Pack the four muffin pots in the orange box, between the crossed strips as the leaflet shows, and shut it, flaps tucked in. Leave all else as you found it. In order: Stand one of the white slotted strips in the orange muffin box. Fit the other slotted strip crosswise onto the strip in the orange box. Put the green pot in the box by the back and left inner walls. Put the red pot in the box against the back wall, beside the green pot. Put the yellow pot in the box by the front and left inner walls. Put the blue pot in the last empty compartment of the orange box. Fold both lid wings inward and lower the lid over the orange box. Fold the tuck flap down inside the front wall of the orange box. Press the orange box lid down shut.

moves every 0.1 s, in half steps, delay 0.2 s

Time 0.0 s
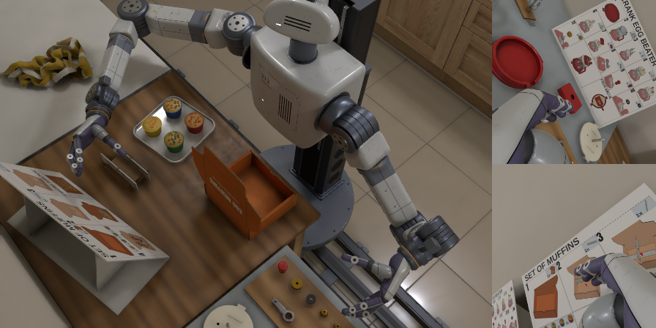C558 R412798435556509417423470445096t515488623i521606624m504606625r487607622l472604602e419805568 L558797353401514507501459591096t515512623i521394624m504394625r487393622l472396602e616853411

hold
R500498500 L500498500
R500494500e500494500 L500494500e500494500
R500486500e500486500 L500486500e500486500
R500478500e500478500 L500478500e499478502
R500472500e500472500 L500472500e499472502
R500466500e500466500 L500466500e500466500
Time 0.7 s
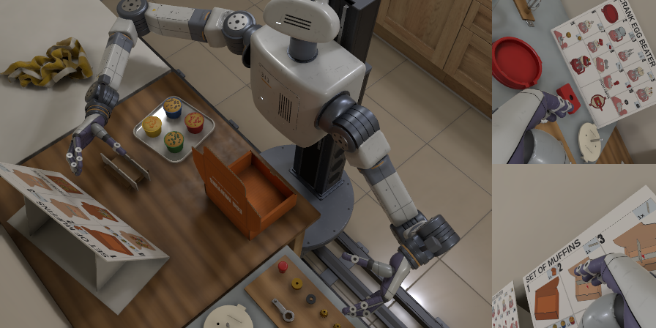C558 R412796435556509417423470445096t515488623i521606624m504606625r487607622l472604602e419804568 L558795353401514507501459591096t515512623i521394624m504394625r487393622l472396602e616852411

R500460500e500460500 L500460500e500460500
R500452500e500452500 L500454500e501454498
R500446500e500448500 L500446500e501450496
R500444500e500446500 L500444500e502446494
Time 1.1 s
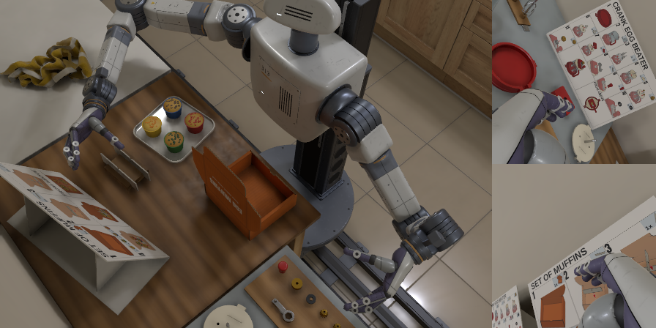C558 R412788435556509417423470445096t515488623i521606624m504606625r487607622l472604602e419797568 L558787353401514507501459591096t515512623i521394624m504394625r487393622l472396602e616845411

R500450500e500450500 L500448500e501450496
R500454500e500454500 L500454500e500454500
R500454500e500454500 L500454500e500454500
R500452500e500452500 L500454500e500454500
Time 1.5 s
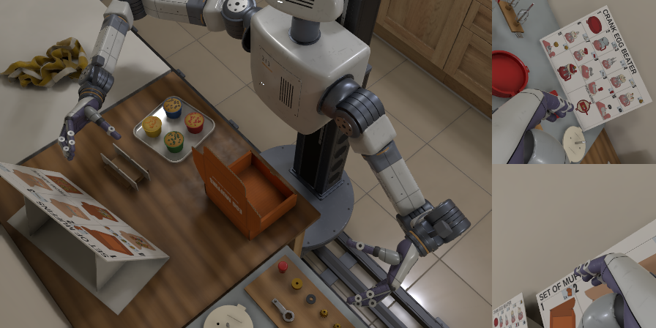C558 R412779435556509417423470445096t515488623i521606624m504606625r487607622l472604602e419787568 L558778353401514507500459591096t515512623i521394624m504394625r487393622l472396602e617835410

R500454500e500454500 L500454500e500454500
R500456500e500456500 L500454500e500456500
R500456500e500456500 L500456500e499456502
R500454500e500454500 L500454500e499454502
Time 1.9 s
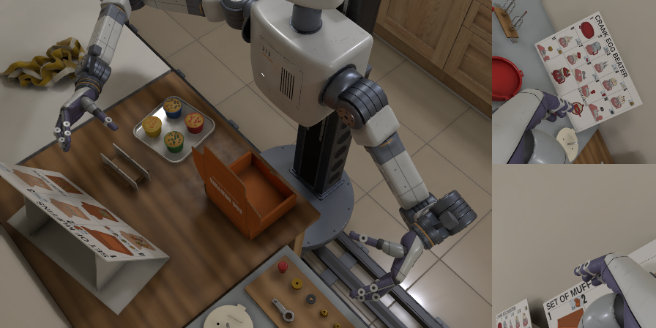C558 R412768435556509417423470445096t515488623i521606624m504606625r487607622l472604602e419778568 L558767353401514507501459591096t515512623i521394624m504394625r487393622l472396602e617826410

R500452500e500452500 L500454500e499452502
R500452500e500450500 L500452500e500452500
R500454500e500452500 L500454500e500454500
R500456500e500456500 L500456500e500456500
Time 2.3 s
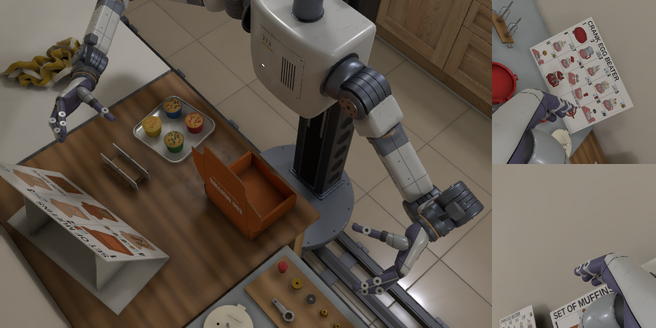C558 R412759435556509417423470445096t515488623i521606624m504606625r487607622l472604602e419768568 L558758353401514507501459591096t515512623i521394624m504394625r487393622l472396602e617816410

R500456500e500458500 L500458500e500458500
R500456500e500458500 L500456500e500458500
R500458500e500458500 L500456500e500456500
R500454500e500454500 L500452500e500454500
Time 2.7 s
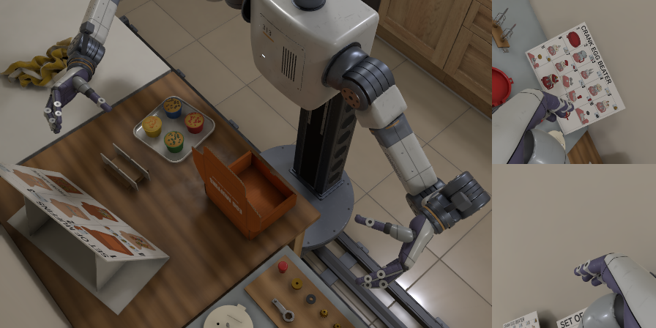C558 R412750435556509417423470445096t515488623i521606624m504606625r487607622l472604602e419759568 L558749353401514507501459591096t515512623i521394624m504394625r487393622l472396602e617807410

R500454500e500454500 L500454500e499454502
R500452500e500452500 L500452500e500452500
R500454500e500454500 L500456500e499454502
R500454500e500452500 L500454500e500454500
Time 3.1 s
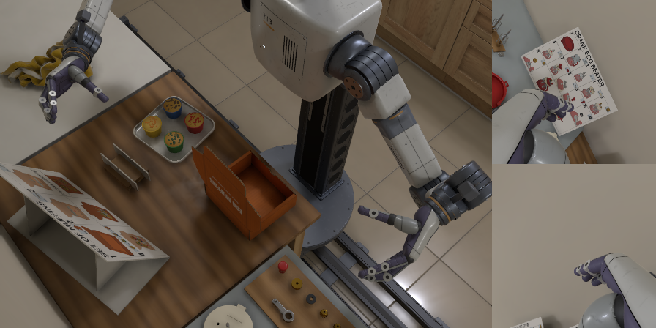C558 R412741435556509417423470445096t515488623i521606624m504606625r487607622l472604602e419750568 L558740353401514507501459591096t515512623i521394624m504394625r487393622l472396602e617798410

R500452500e500452500 L500452500e500454500
R500450500e500450500 L500450500e501452498
R499454502e500454500 L500456500e500456500
R499460502e500458500 L500460500e499458502
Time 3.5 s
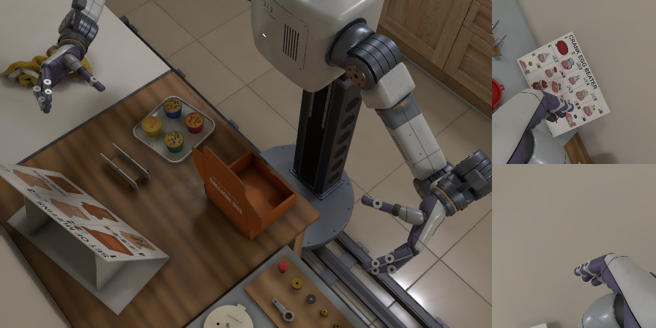C558 R412731435556509417423470445096t515488623i521606624m504606625r487607622l472604602e419741568 L558730353401514507501459591096t515512623i521394624m504394625r487393622l472396602e617789410

R500460500e500458500 L500458500e499458502
R500454500e500454500 L500452500e500454500
R500452500e500454500 L500452500e500454500
R500452500e500454500 L500454500e500454500
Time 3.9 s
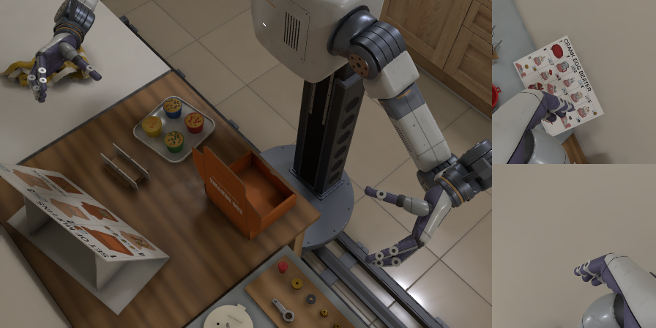C558 R412724435556509417423470445096t515488623i521606624m504606625r487607622l472604602e419732569 L558723353401514507501459591096t515512623i521394624m504394625r487393622l472396602e617780410

R500456500e500456500 L500456500e500456500
R500456500e500454500 L500456500e500456500
R500458500e500456500 L500456500e500456500
R500456500e500456500 L500456500e499456502
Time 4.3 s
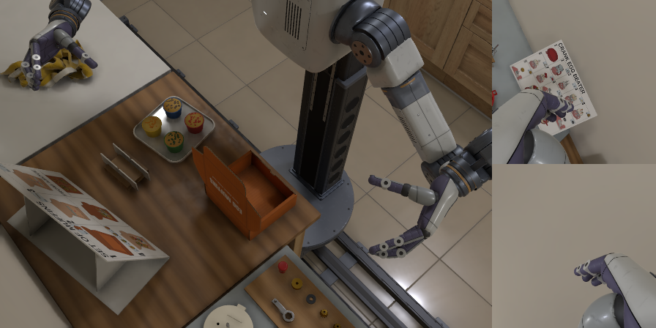C558 R412713435556509417423470445096t515488623i521606624m504606625r487607622l472604602e419723568 L558712353401514507501459591096t515512623i521394624m504394625r487393622l472396602e617771410

R500454500e500456500 L500456500e499456502
R500456500e500456500 L500458500e499458502
R500462500e500460500 L500462500e499460504
R500470500e500466500 L500468500e498464508
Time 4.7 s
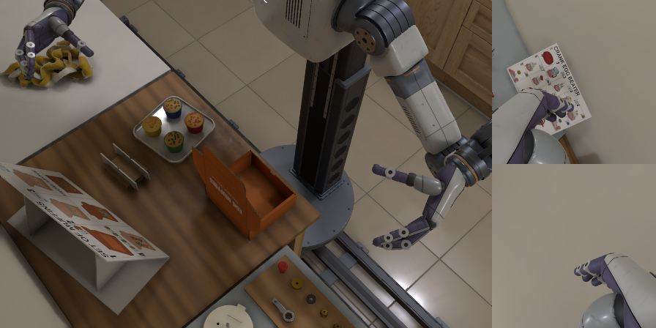C558 R412705435556509417423470445096t515488623i521606624m504606625r487607622l472604602e419714569 L558704353401514507501459591096t515512623i521394624m504394625r487393622l472396602e617762410

R500476500e500474500 L500474500e498472506
R500482500e500482500 L500482500e499482502
R500490500 L500490500e500490500
hold
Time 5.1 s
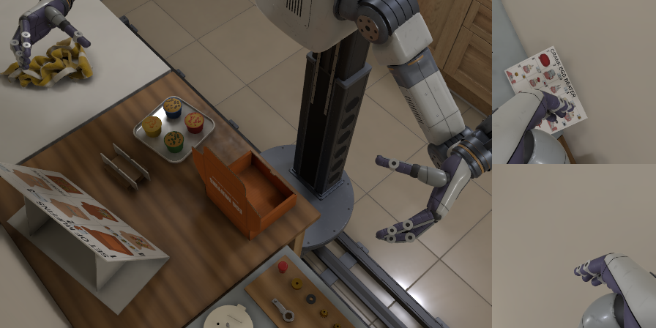C558 R412699435556509417423470445096t515488623i521606624m504606625r487607622l472604602e419707569 L558698353401514507501459591096t515512623i521394624m504394625r487393622l472396602e616755411

hold
hold
R500498500 B500499503
B500495515
B500488533
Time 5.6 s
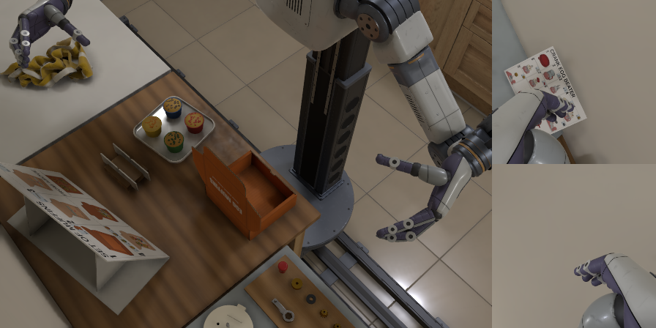C558 R412698435556509417423470445096t515488623i521606624m504606625r487607622l472604602e419706569 L558697353401514507501459591096t515512623i521394624m504394625r487393622l472396602e616754411

B500482551
B499477562
B498475569
B497475569
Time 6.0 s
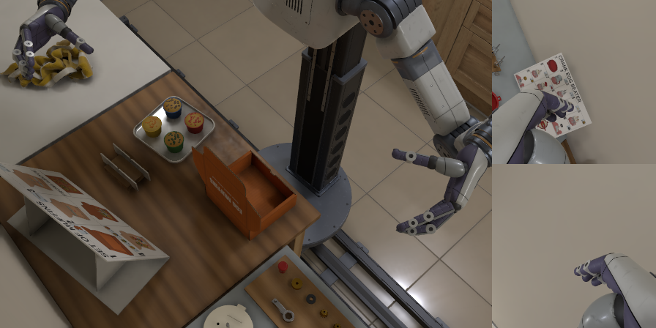C558 R416698427562509422427470438096t515488623i521606624m504606625r487607622l472604602e412705561 L568697357401514499493459591096t515512623i521394624m504394625r487393622l472396602e621754420

B496478563
B495482552
B496488537
B498494519
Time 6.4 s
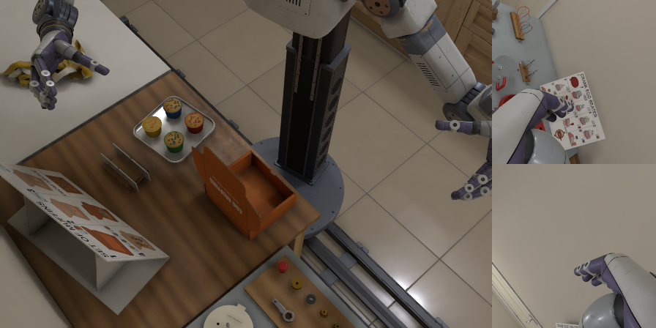C558 R428698412576509436440470426096t515488623i521606624m504606625r487607622l472604602e399705542 L591697372403514480476459588096t515512623i521394624m504394625r487393622l472396602e631754444

hold
hold
hold
hold
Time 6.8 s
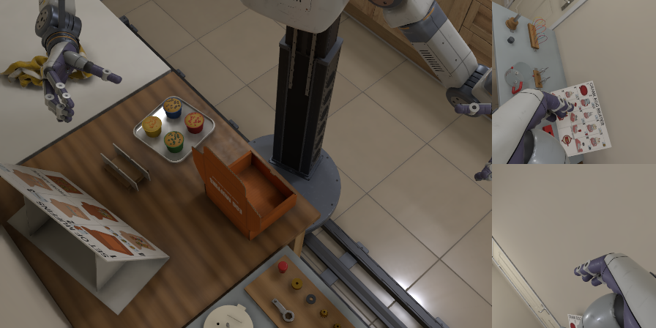C558 R434698407580509441446469422096t515488623i521606624m504606625r487607622l472604602e396705535 L599697379405514473470459586096t515512623i521394624m504394625r487393622l472396602e634754453

hold
hold
hold
hold
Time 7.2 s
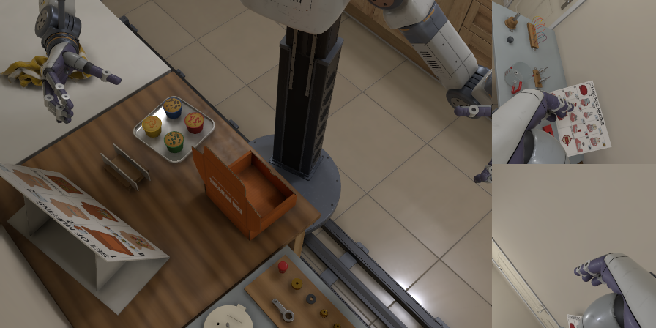C558 R434698407580509441446470422096t515488623i521606624m504606625r487607622l472604602e396705535 L599697378405514474470459586096t515512623i521394624m504394625r487393622l472396602e634754453

hold
hold
Ri501500500m501500500r500484501l500495502
Ri502500500r500456492l502471507
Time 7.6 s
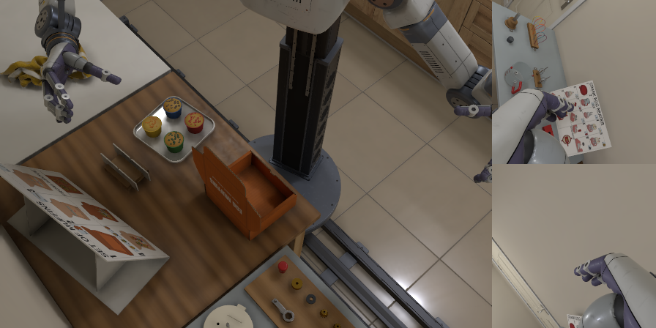C558 R434698407580509441446470422096t515488623i521606624m504606625r487607622l472604602e396705535 L599697378405514473470459586096t515512623i521394624m504394625r487393622l472396602e634754453

Ri502500500m502500500r502438465l506442491
Rr503453448l507442463
Rr502479458l505468455
Rr501497481l501493467
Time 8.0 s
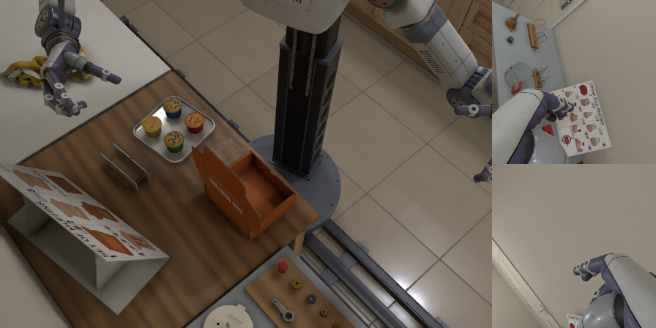C558 R434698407580509441446470422096t515488623i523605624m506606625r489549600l476557603e396705535 L599697379405514473470459586096t515512623i521394624m504394625r487393622l472396602e634754453

Rl500500490
Rr500500498l501500498
Rr500500498l500500498
Rr500500498l500500498 Li501500500m501500500r500516501l500505502
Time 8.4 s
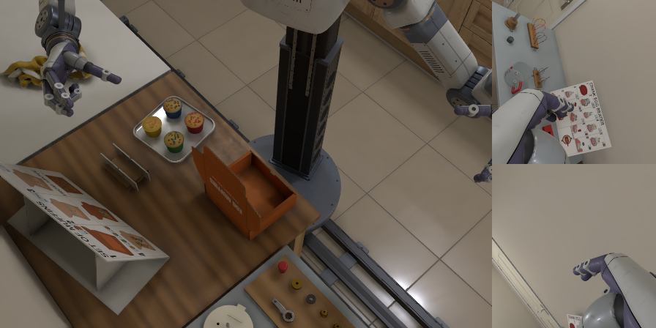C558 R434698407580509441446470422096t515488623i523606624m506606625r490539570l479538562e396705535 L599697379405514473470459586096t515512623i521394624m504394625r487393622l472396602e634753453

Rr500500498 Li502500500r500543492l502529507
Rl500501499 Li502500500m502500500r502562465l506558491
Rr500501499 Lr503547448l507558463
Rr500501499 Ll505532455
Ll501507468
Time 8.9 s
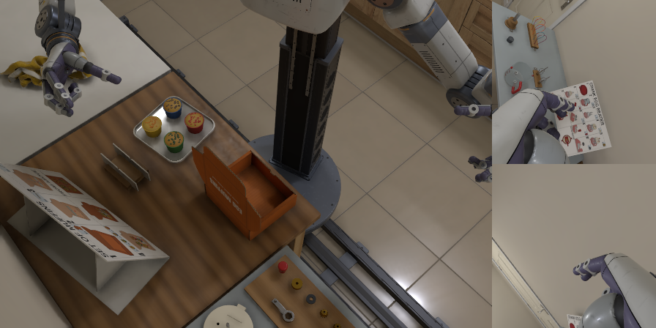C558 R434698407580509441446470422096t515488623i523606624m506606625r490539567l479538560e396705535 L599697379405514473470459586096t515512623i523395624m505394625r488439611l474429608e634753453

Ll500500490
R500502500t500503501i500496501m500496500 L498502499t500497501i500504501m500503500r500499496l500499495
R502518494501502504500t500512501i500485501m500488500 L484510497503510490500t500488501i500515501m500512500
R503542488504506509500m500488500 L462522493506524481500m500512500
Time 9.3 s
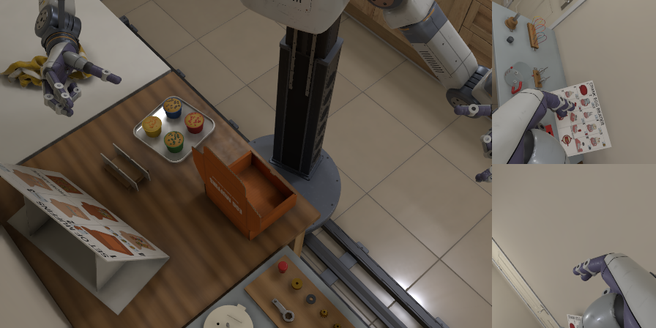C558 R434698407580509441446470422096t515488623i523606624m506606625r490540566l479539560e396705535 L599697379405514473470459586096t515512623i523394624m506394625r490460570l479462562e634753453

R506572479506510514500t500512500i501489500m500488500 L437540488508542467500t500488500i501511500m500512500r500500499
R509596476507514519500t500511500i501489500m500488500 L415556485509556457500t500489500i501511500m500512500
R507612477510516522500t500513500i500488500m500488500 L404566486501566452500t500487500i500512500m500512500
R500616485512516522500t500513500i500489500m500488500 L403572490491570458500t500487500i500511500m500512500
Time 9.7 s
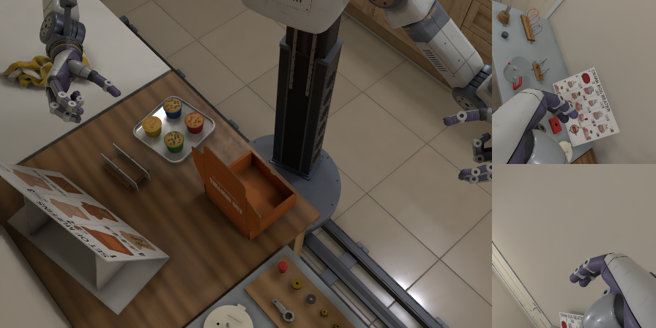C558 R434703406578513439445468423079t515499624i523591625m506595625r490540566l479539560e396711534 L594700378404523484476459588079t515501624i523409625m506405625r490459567l478461560e637749451

R495612494513516520500t500511500i500488500m500488500 L411574497480570467500t500489500i500512500m500512500
R493612504515516519500t500510500i500488500m500488500 L418574501472570475500t500490500i500512500m500512500
R490612512518514518500t500509500i500494500m500489500 L426572503466568482500t500491500i500506500m500511500
R486610519518514516500t500509500i500495500m500495500 L430574504464566487500t500491500i500505500m500505500
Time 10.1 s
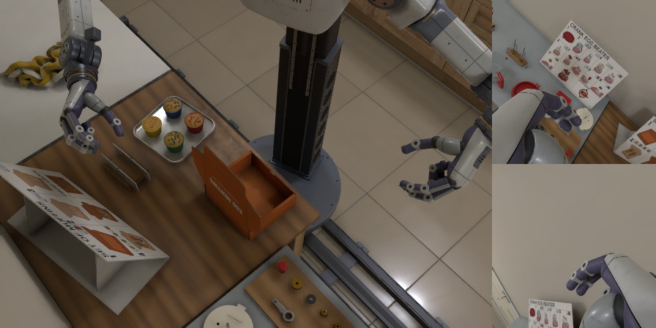C558 R434728402567530432441465427046t515516624i524576626m506578625r490540566l479539560e401727533 L574717377420553529510465593046t515485624i524424626m506422625r490460566l478461560e642738443

R484608525518512516500t500503500m500496500 L435574508462564493500t500497500m500504500
R485608531521512514500t500504500e517528528 L440574512459564496500t500496500
R482604539521512513500t500503499i500497499m500497499r500500499e512520531 L444572515456562500500t500497499i500503499m500503499r500500499
R483604545523510513500t500502500i500500499m500499500r500500499e511516532 L447572516456558502500t500498500i500500499m500501500
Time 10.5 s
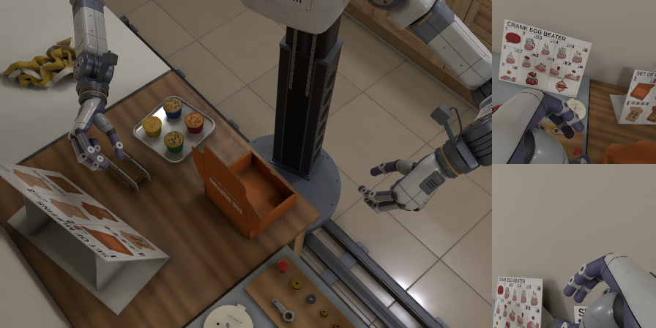C558 R432751405556546431439467428027t515525624i524567626m506568625r490540566l479539560e406737537 L561732379445569546550483585027t515475624i524433626m506432625r490460566l478461560e639737437

R483600551523510513500r499500500e511514534 L451574519457556504500
R484598554524508511500i500501500m500501500r500500501 L455574520457556506500i500499500
R484596560524508509500 L458574523454554509500
R486592563524506509500 L462572524453552511500
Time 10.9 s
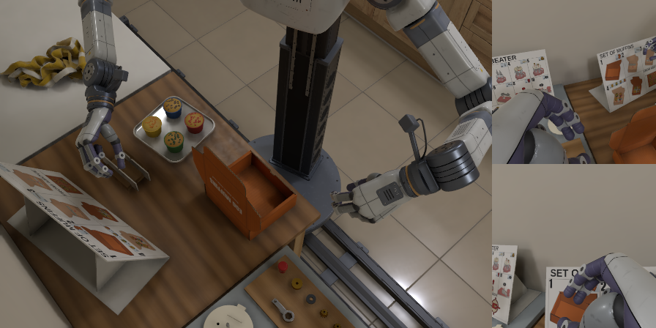C558 R428773414546561435436472428024t515527624i524566625m506566625r490540566l479539560e408741543 L551747382463583542580505559023t515473624i524434625m506434625r490460566l478461560e632744435

R489588568524504509500 L465572527453550511500
R487586571525504507500 L469574528452548513500
R490584576525504507500 L472574531452546515500
R491582579525504507500 L474572532452544515500
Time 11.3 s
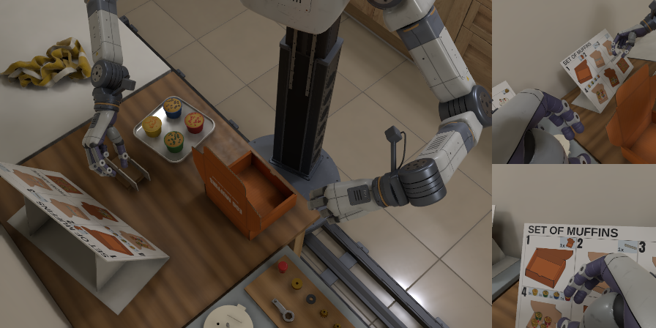C558 R425792426539573445434480427024t515527624i524566625m506567625r490540567l478539560e410742550 L543762386470592527595524522024t515473625i524434625m506434625r490460566l478461560e625752438

R495578582526502505500 L476570533450544514500
R494576586526502505500 L479572536450542514500
R493568579524502505500e497482524 L482566532454538514500
R495558567520502504500 L488554528461530512500
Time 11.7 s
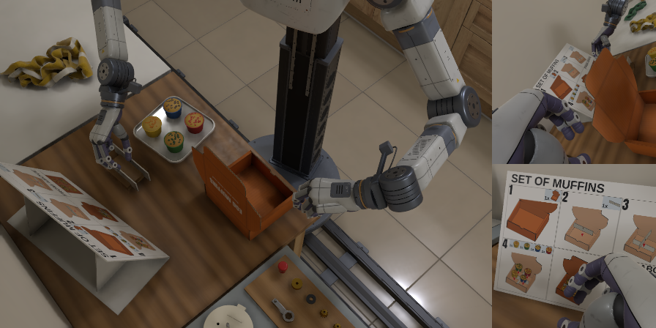C558 R423809442534584457433490426024t515527624i524566625m506567625r490540567l478539560e411741557 L537777392466594505592534482024t515473625i524434625m506434625r490460566l478461560e622759444

R496544551516500503500 L490542520471524508500
R499534537512500501500 L493532517479518506500
R500518521 L495518509487510502500
R499508510
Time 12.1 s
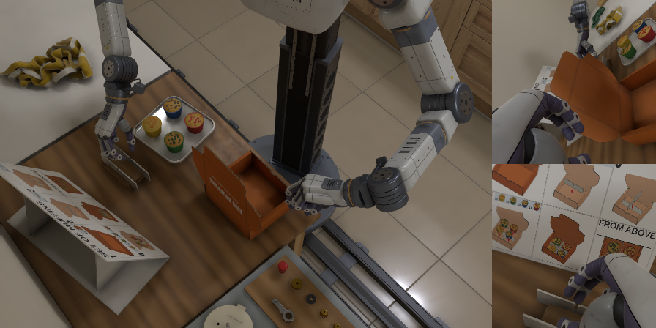C558 R421821457532590469433498426024t515527624i524566625m506567625r490540567l478539560e411738561 L534788397458590488582532453024t515473625i524434625m506434625r490460566l478461560e621763451

hold
hold
hold
R506516493t500504500i500497500m500496500
